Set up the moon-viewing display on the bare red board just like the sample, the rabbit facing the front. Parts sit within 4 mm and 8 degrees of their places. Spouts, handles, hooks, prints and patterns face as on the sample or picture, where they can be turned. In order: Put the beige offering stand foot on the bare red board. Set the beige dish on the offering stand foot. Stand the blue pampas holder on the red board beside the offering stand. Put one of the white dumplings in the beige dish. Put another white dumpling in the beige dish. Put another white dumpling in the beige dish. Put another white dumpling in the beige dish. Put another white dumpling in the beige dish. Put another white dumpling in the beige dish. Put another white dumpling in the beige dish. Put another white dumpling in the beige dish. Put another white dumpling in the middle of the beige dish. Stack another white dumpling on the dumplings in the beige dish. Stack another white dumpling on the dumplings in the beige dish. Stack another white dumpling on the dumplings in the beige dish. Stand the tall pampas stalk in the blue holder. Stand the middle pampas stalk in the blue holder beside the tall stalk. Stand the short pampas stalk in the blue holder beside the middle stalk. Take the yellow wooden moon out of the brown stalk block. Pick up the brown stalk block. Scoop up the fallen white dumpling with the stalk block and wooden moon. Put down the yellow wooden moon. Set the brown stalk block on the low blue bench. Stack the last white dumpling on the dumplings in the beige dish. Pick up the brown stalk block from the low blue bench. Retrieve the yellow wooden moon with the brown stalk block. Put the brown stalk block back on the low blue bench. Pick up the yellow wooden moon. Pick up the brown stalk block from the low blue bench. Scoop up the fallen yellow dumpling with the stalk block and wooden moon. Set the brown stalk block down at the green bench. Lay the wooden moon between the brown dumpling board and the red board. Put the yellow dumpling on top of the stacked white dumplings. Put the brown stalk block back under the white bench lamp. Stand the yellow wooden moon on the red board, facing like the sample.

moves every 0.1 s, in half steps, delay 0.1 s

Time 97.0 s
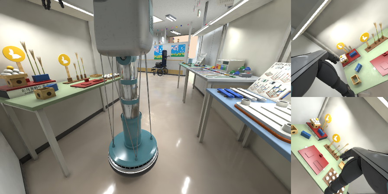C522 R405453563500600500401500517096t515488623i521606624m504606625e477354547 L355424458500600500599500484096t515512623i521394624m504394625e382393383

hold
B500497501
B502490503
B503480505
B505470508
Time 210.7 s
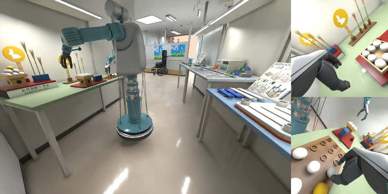C522 R359560648500600500474500403024t515520625i515574625m507544574e422478660 L332521484500600501594500466056t515489624i521418625m504418625e399474418

hold
Re508508500
Re511518498
Re509520498
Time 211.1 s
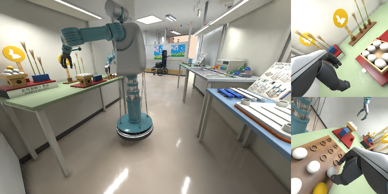C522 R359560648501600500474501403024t515520625i515574625m507544574e422478660 L332521485500600501594500466056t515489624i521418625m504418625e399474418

Re511522496
Re511526494
Re511528494
Re510528492
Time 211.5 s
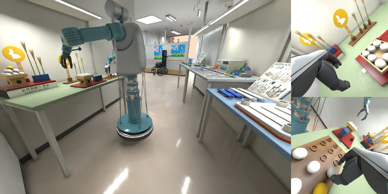C522 R359560648501600500474500403024t515520625i515574625m507544574e425483660 L332521485500600501594500466056t515489624i521418625m504418625e399474418

Re510530490
Re509532487
Re507534487
Re507536485
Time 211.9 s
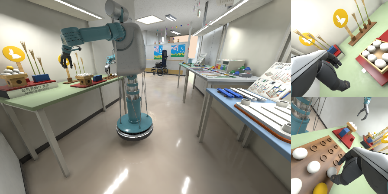C522 R359560648501600500474500403024t515520625i515574625m507544574e426489658 L332521484500600501594500466056t515489624i521418625m504418625e399474418

Re504538480
Re502538478
Re499538475
Re497538473
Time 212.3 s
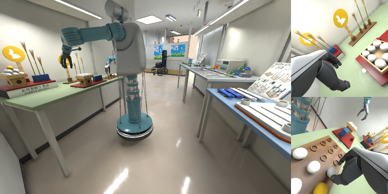C522 R359560648501600500474500403024t515520625i515574625m507544574e428497654 L332521485500600501594500466056t515489624i521418625m504418625e399474418

Re494538470
Re492534470
hold
hold
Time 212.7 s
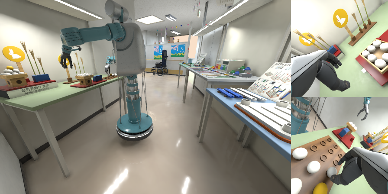C522 R359560648501600500474500403024t515520625i515574625m507544574e427505648 L332521484500600501594500466056t515489624i521418625m504418625e399475418

hold
R500512502t500498500i500502500
R500524502t500496500i500504500
R500530500
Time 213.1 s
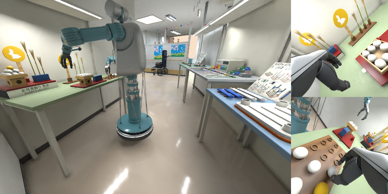C522 R359561648501600500474501403025t515519625i515575625m507544574e426506647 L332521484500600501594500466056t515489624i521418625m504418625e399474418

R500528500t500498500
R500518500
hold
hold
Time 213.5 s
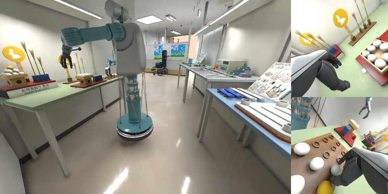C522 R359566648501600500474500403029t515516625i515578625m507544574e425507645 L332521485500600501594500466056t515489624i521418625m504418625e399474418

hold
Rt500507500i500495500
Rt500512500i500489500
Rt500512500i500489500
Rt500502499i500499500
Rt500505498i501497499m500500498
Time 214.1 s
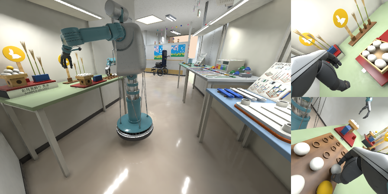C522 R359566648501600500474501403019t515523625i515571626m507544574e425507645 L332521485500600501594500466056t515489624i521418625m504418625e399474418

Rt501509497i502493498m500500497
R500492500i501492498m500500497
R500478500t501510498i501490498m500500497
R498464491m500500497
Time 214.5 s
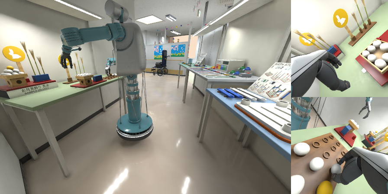C522 R359565648501600500474501403018t515525624i516571625m507544571e425507646 L332521485500600501594500466056t515489624i521418625m504418625e399474418

R495452476500504500500m500500497
R487450453500510500500m500500497
R480458425500516500500
R474466405500520500500m500500497
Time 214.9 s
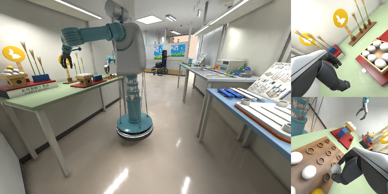C522 R358556643500600501471501404018t515525624i516571625m507544567e428507647 L332521485500600501594500466056t515489624i521418625m504418625e399474418

R471468398498522500500e502530470
R472470396498522500500m500500497
R472470396498522502500
R474468397500520502500
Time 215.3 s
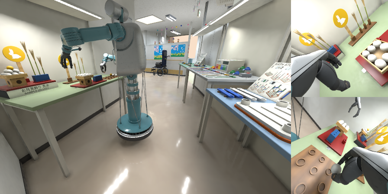C522 R352549622501600501457501410018t515525624i516571625m507544564e428512641 L332521485500600501594500466056t515489624i521418625m504418625e399474418

R472466396500520500500m500501499
R472468396498522500500
R472468396498522500500
R474468397498522500500e460518443
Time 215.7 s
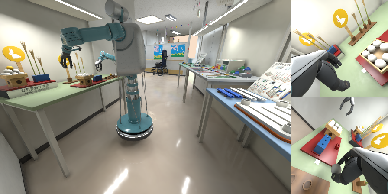C522 R346543600501600501444501417018t515525624i516571625m507545563e423516634 L332521484500600501594500466056t515489624i521418625m504418625e399474418

R474468397500522500500e456516436
R474470397500522502500e456510434
R474470397500520502500e455506432
R478474396500520500500
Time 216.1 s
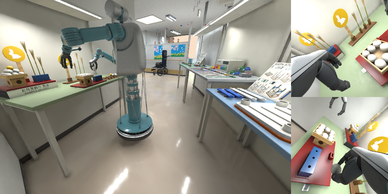C522 R341536578501600501431501428018t515525624i516571625m507545563e414519621 L332521484500600501594500466056t515489624i521418625m504418625e399474418

R481480392500522500500
R488486389498522500500e469496433
R496494389498522502500e469486453
R504504391500522502500e466480467
